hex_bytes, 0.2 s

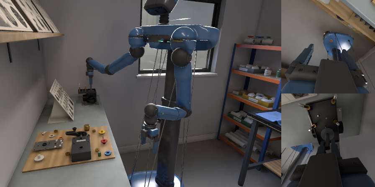R -490 475 1821, 1 100 0, -31 0 95, 21. L 71 601 911, 0 100 0, -60 0 80, 94. Base. Camera 1541, 1 30 95, 100 -4 0

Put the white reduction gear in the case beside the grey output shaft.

8087EE6EA7F580B800C5F800800800800800800000800800800
